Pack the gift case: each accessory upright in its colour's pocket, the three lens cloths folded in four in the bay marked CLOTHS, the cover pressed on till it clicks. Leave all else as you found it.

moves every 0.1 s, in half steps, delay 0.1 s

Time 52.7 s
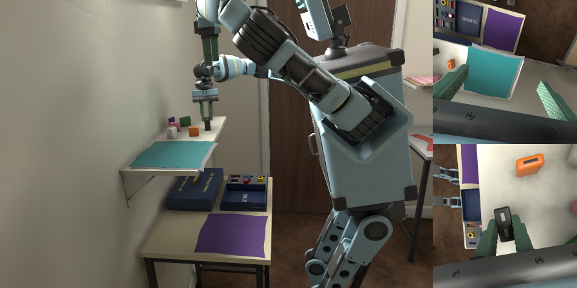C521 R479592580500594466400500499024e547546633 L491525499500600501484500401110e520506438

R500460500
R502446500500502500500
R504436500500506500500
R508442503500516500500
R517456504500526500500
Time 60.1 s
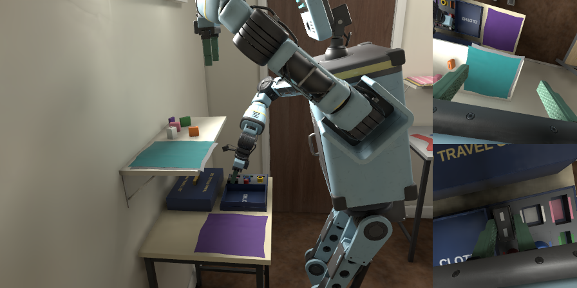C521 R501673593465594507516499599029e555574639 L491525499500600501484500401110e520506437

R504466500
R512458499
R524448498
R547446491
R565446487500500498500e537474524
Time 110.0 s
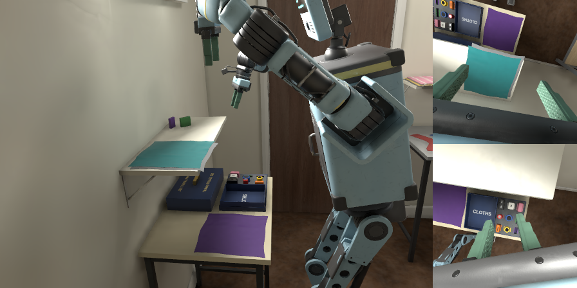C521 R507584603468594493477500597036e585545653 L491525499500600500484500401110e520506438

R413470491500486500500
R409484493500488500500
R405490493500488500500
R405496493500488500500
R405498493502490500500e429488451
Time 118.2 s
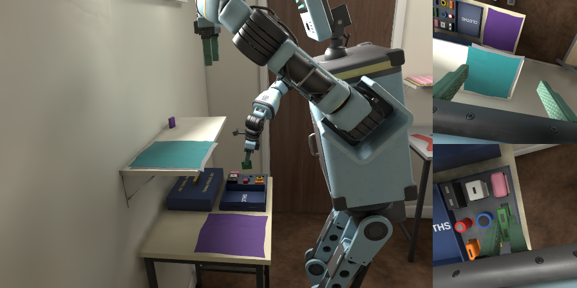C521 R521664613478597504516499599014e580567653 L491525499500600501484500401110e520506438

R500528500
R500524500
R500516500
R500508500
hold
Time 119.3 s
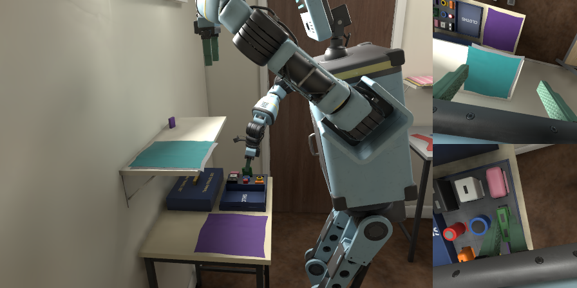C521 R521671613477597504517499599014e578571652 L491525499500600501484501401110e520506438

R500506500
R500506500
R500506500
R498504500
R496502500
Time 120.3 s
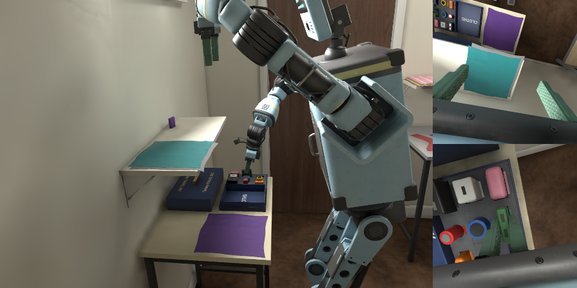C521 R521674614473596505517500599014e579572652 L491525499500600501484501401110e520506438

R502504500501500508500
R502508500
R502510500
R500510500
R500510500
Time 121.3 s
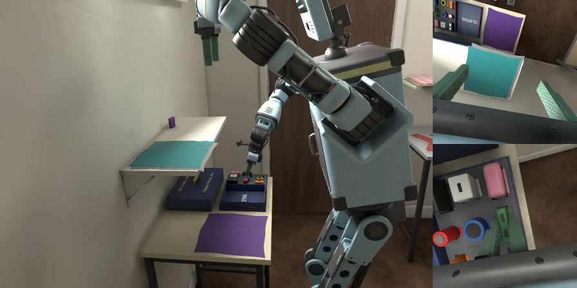C521 R521677613469595505517500599014e579574651 L491525499500600501484501401110e520506438

hold
hold
hold
hold
hold
R500492500
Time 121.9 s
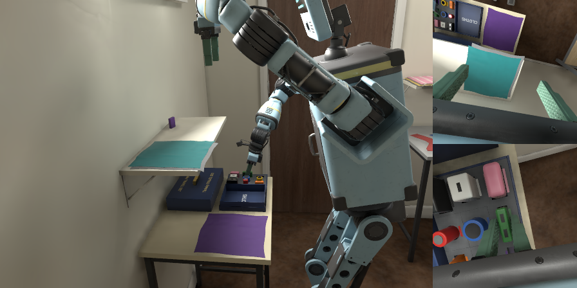C521 R521677613469595506517499599020e579575651 L491525499500600501484501401110e520506438

R500484500
R500476502
R500468500
R498454498
R498442498500500500504
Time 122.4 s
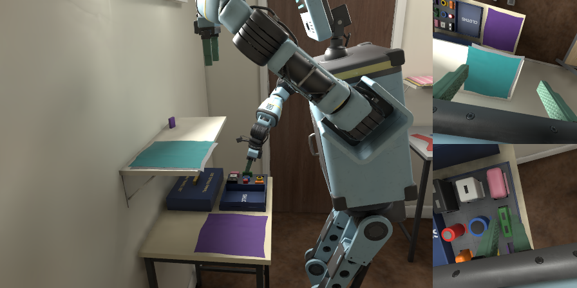C521 R521669613469595506517499599020e583571653 L491525499500600501484501401110e520506438

R498430496500502502500
R495418492500504504504e525470508
R493410491500504504500e523468506
R493408489500504504505
R493408487500506504500
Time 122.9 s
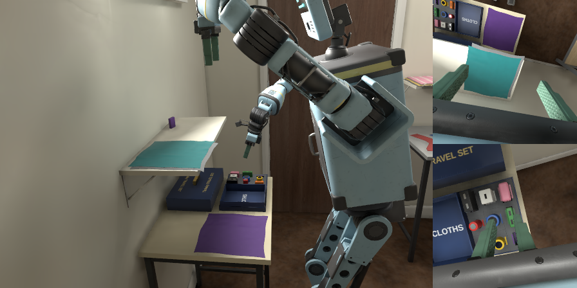C521 R520646611466594507520500598033e590564655 L491525499500600501484501401110e521506437

R493408487503506506504
R491406487503506506500
R493406489500506504504
R493408489500504504500
R491406489503504506505e494472499
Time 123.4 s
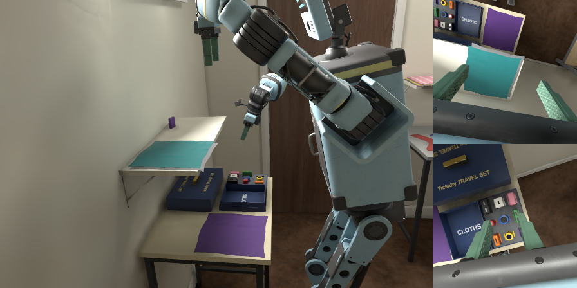C521 R518623608462592510525500597041e593560656 L491525499500600501484500401110e521506437

R491408487503504506500e488470497
R489408487500506504504e483472496
R481406488501506506500e479468494
R473412489503506506503e469462491
R461420488503506506500
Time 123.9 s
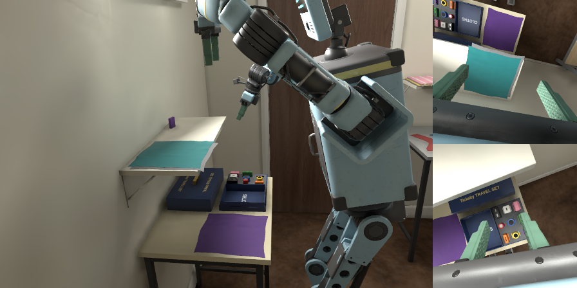C521 R513594604457589514530500595053e588550654 L491525499500600501484501401110e521506438

R446424487503506506500
R430436487503506506500
R420450488503506506500
R415466490501504506500e439468468
R407476493501504506503e438474466
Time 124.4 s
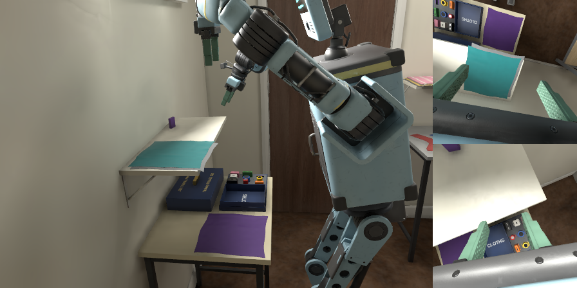C521 R494579601454587517535500594053e571540647 L491525499500600500484500401110e520506438

R405486495503504506500
R405494493502504504500
R403496494502504504500
R405496495503504506500
R405498495501502506500
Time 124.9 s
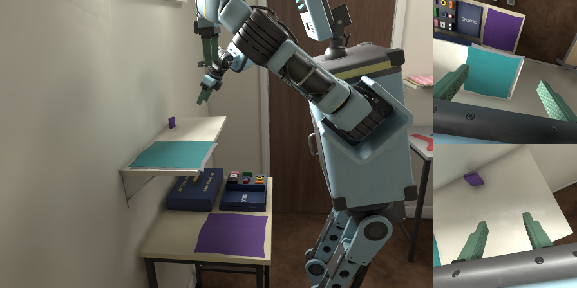C521 R468576599452585521539499592056e554538636 L491525499500600500484500401110e520506438

R405498495501502506500e445496449
R403498496503504506500
R405500495503504506500
R417518496502504504500
R430532499502502504500
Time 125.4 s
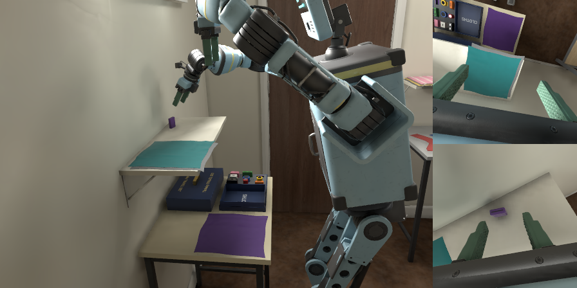C521 R443576597449583524542500591056e538539620 L491525499500600500484500401110e520506437

R456544500500502504500
R480546502
R494536503
R500522500
R500510500
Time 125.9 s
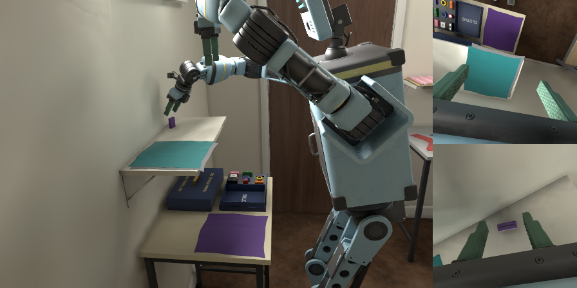C521 R437586597448582524543500590056e535544616 L491525500500600500484500401110e520506437

R500504500
hold
hold
R500504500
R500510500
R500518500502500500500
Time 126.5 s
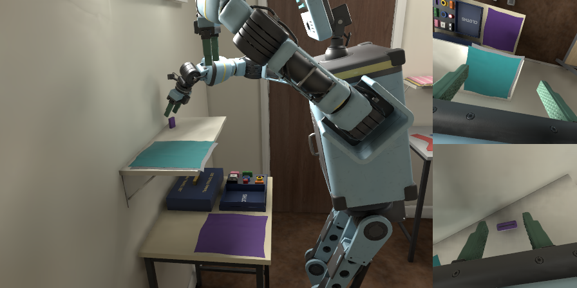C521 R437587597448582524543500590056e535544616 L491525499500600501484500401110e521506437

R500526502
R500530500
R500526500
R500518500
R502512500
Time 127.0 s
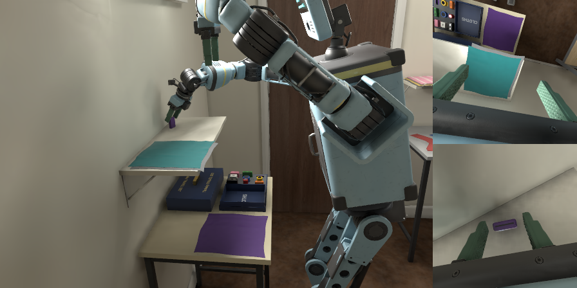C521 R437594597448582525543499590056e534548617 L491525499500600501484500401110e520506437

R502506500
hold
hold
R498500500500500500497
hold
R500500500
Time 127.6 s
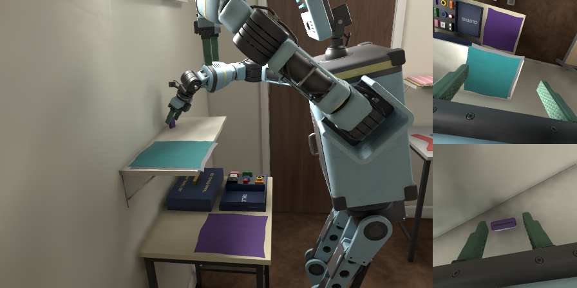C521 R437595597448582525543499590053e534548617 L491525499500600501484500401110e520506437

R500500500500500500497
hold
R500500500500500500497
hold
R500500500500500500497
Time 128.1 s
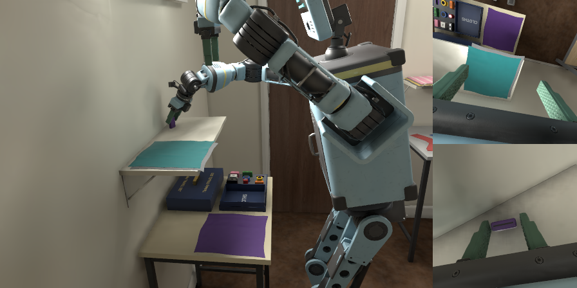C521 R437595597448582525543499590047e534548617 L491525499500600501484500401110e520506437

hold
R500500500500500500497
hold
R500500500500500500497
hold
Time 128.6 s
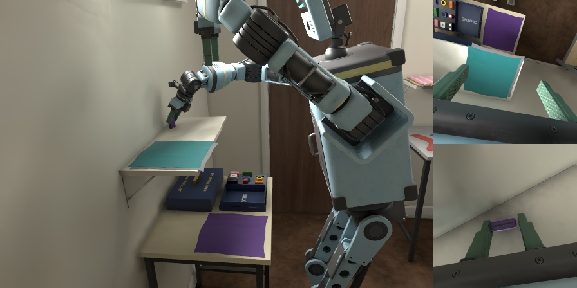C521 R437595597448582525543499590038e534548617 L491525499500600501484500401110e520506437

R500500500500500500497
hold
R500500500500500500497
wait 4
R500492500
R500484500
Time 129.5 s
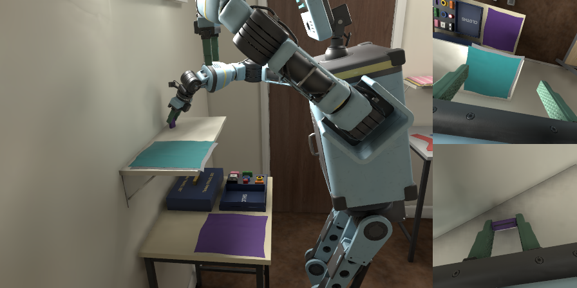C521 R437595597448582525543499590035e534548617 L491525499500600501484500401110e520506437

R500472500
R502462500
R502446500500498500500
R508436501500494500500e511464505
R524442504500484500500
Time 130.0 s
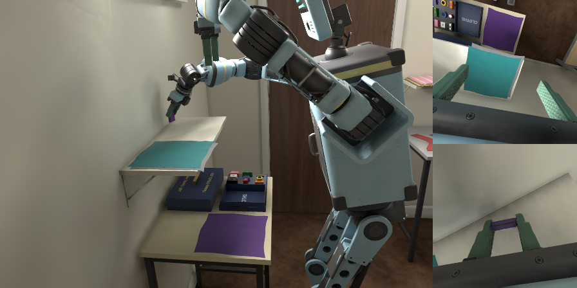C521 R437586597448582525542500591035e535544617 L491525499500600501484500401110e520506437

R543458508500474500500
R553476509500468500500
R557494508500466500500
R557502506500466500500
R555502507498466500500
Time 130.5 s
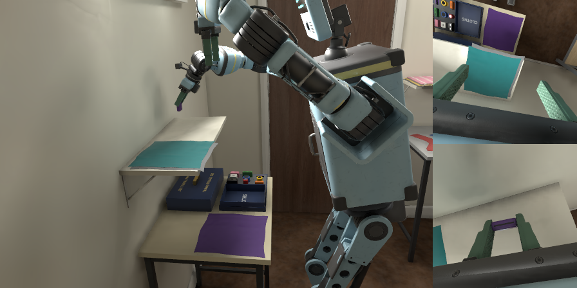C521 R450577599443582510516499599035e549541633 L491525500500600501484501401110e520506438

R555502507498466500500
R557504508500466500500
R559502508500466500500
R557500506500466500500
R559502506500466498500
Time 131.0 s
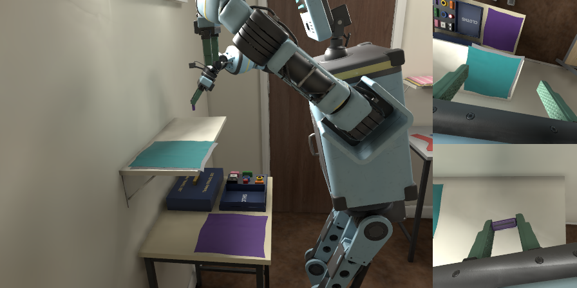C521 R464577601442581493487499599035e561544643 L491525499500600501484501401110e520506438

R559502508500466498500e553510527
R557502508500466500500e555510525
R559502508500466500500e550512521
R559504508500466500500
R559502508500466500500
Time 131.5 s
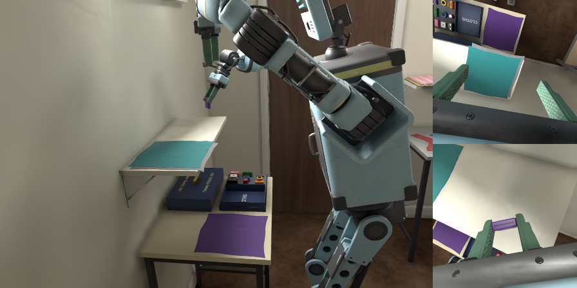C521 R480578603448582475456499590035e576548651 L491525499500600501484501401110e521506437

R559500508500466500500
R561502508500466498500
R559502508500466498500
R561502508500466500500
R561502508500466500500
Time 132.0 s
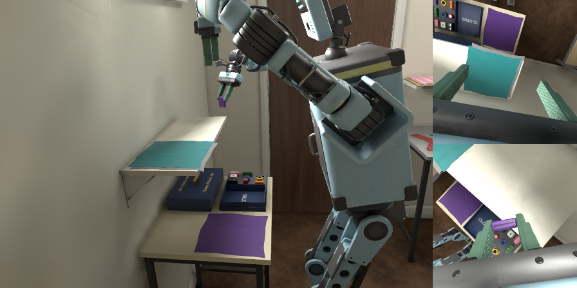C521 R499578606460582459427499569035e591553655 L491525499500600501484501401110e520506437

R561502510500466500500
R561504510500466500500
R561508510500466498500
R563520510500466498500
R563532510500466500500
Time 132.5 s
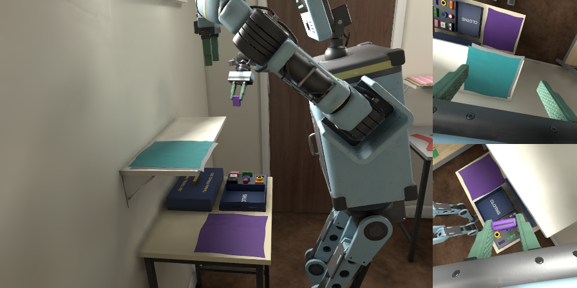C521 R516580608476582448409500542035e602556656 L491525499500600501484501401110e520506437

R561552508500468500500
R557572506500474500500
R543586506500482500500
R530590503500488500500
R520592500500494498500
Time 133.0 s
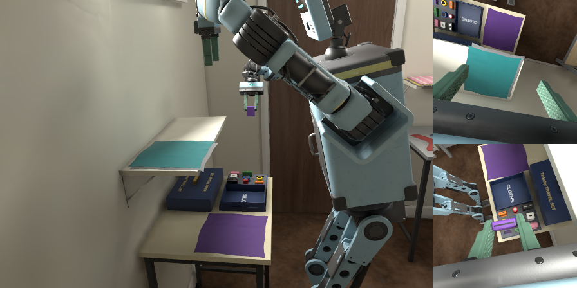C521 R530596610488582444402499520035e611559656 L491525499500600501484501401110e520506438

R516596500
R512596499500498500500
R510596499
R508594499
R510594499502502500500
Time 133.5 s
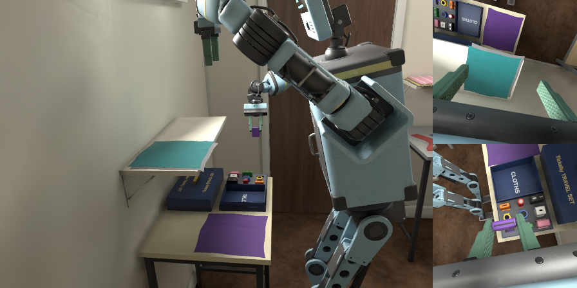C521 R534622610491582443401500516035e613561656 L491525499500600501484501401110e520506437

R510596499
R508596499
R508594499
R506588499e464512502
R504576500e462512500
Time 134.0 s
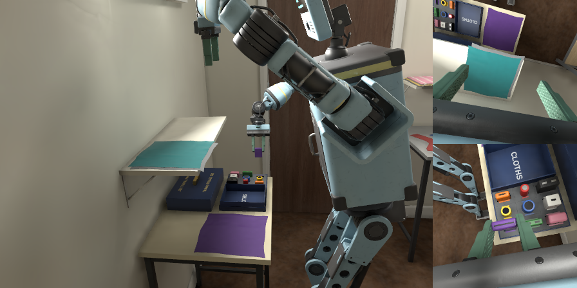C521 R537651610491582443401500516035e605566656 L491525499500600501484500401110e520506438

R500568502
R502554502
R500538500
R500532500
R500528500
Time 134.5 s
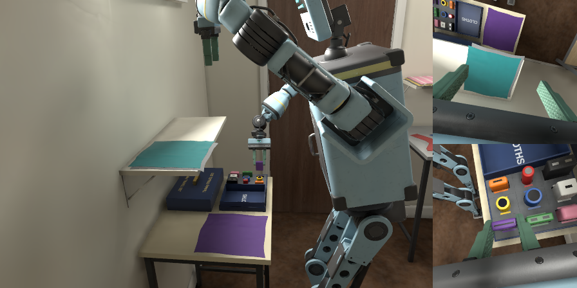C521 R537666610491582443401500516035e597570656 L491525499500600501484500401110e520506438

R500524500
R500518500
R500510500
hold
hold
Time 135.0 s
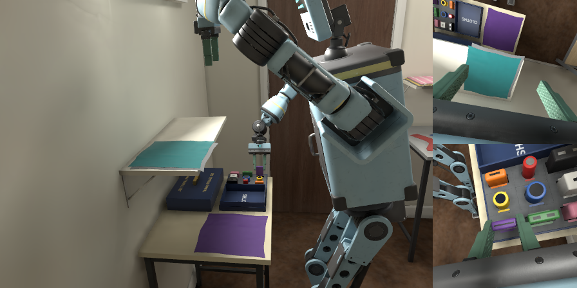C521 R537671610491582443401500516035e595572655 L491525499500600501484500401110e520506438

hold
R502502498
hold
R502504498500498500500
R502502498
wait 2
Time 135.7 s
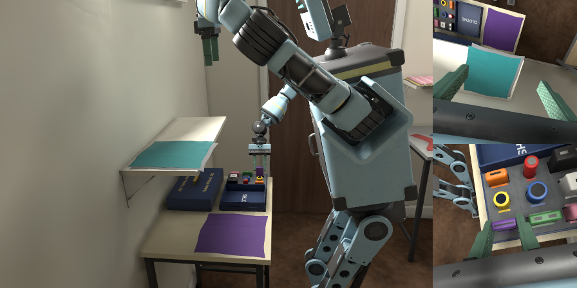C521 R537671609491582443401500515035e595572655 L491525499500600501484500401110e520506438

hold
R500502500
R500504500498500502500
R500506500
R500506502500500500500
R500506500
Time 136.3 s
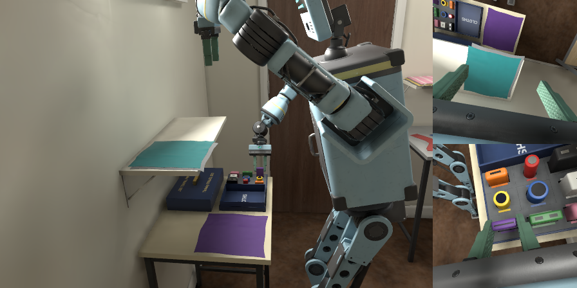C521 R537672609490581443401499516035e595572655 L491525499500600501484500401110e520506438

R500506500
R500510500
R500512500
R500514500
R500514500
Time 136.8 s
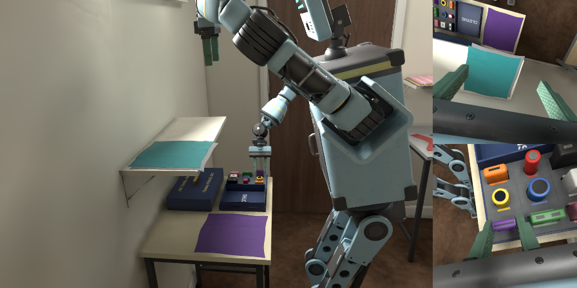C521 R537675609491582443401499516035e594574655 L491525499500600501484500401110e520506438

hold
hold
hold
R500500500500500500505
hold
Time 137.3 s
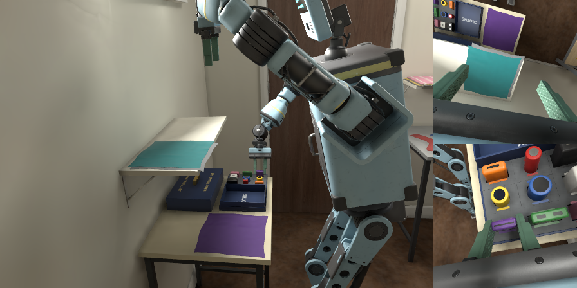C521 R537676609490582443401499516040e593574654 L491525499500600501484501401110e520506438

hold
hold
hold
hold
hold
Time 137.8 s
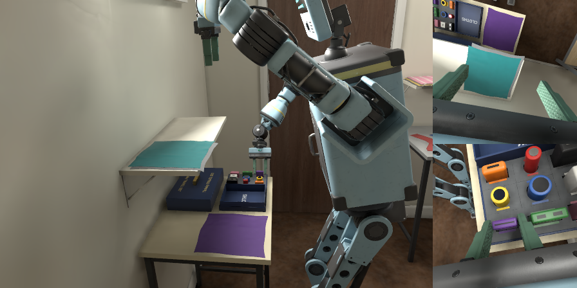C521 R537676609490582443401499515040e593574654 L491525499500600501484500401110e520506438

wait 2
R500494500 L504506498500498500500
R500484500 L508512495500496500496e505498485
R500472500 L511518491500492500500e512492477
R500462500 L515526486500488500496e515490470
R500454496 L520540480500484500500e510500459
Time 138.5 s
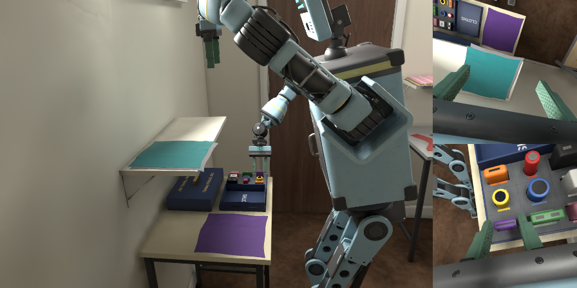C521 R537672609490582443401499516040e596572655 L493528498500600500488500401102e522505433

R497448490502500500500 L524554476500480498494e505512449
R490456477504500500500 L524566476500474498500e505516447
R488474461506500497504 L520584474500468498495
R481482454508500497500 L520586474500468498500
R481488452508500499500 L520586474500468498494
